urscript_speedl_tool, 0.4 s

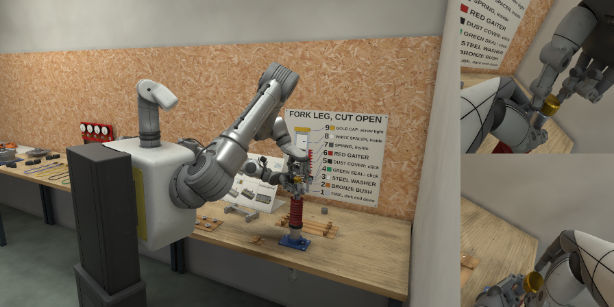R 281 440 1272, 0 100 -1, 77 -1 -64, 23, tips 14 23 134, 16 79 136, 7 46 80, -11 44 71. L 286 499 1258, 46 40 -79, -86 0 -51, 1, tips 16 -38 134, 18 -61 135, 7 -48 67, -11 -47 60. Base. Camera 741, 0 26 97, 100 0 0

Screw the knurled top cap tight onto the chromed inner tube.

speedl(in_tool([0.003, -0.001, 0.001, 0.01, 0.00, -2.02]), a=5) # right
rq_move(198) # right
set_thumb([0.000, 0.000, 0.000]) # right
set_index([0.000, 0.000, 0.000]) # right
set_middle([0.000, 0.000, 0.000]) # right
set_ring([0.000, 0.000, 0.000]) # right
speedl(in_tool([0.001, 0.000, 0.002, 0.00, 0.00, 0.00]), a=5) # left
rq_move(255) # left
set_thumb([0.000, 0.000, 0.000]) # left
set_index([0.000, 0.000, 0.000]) # left
set_middle([0.000, 0.000, 0.000]) # left
set_ring([0.000, 0.000, 0.000]) # left
set_base([0.000, 0.000, 0.000])
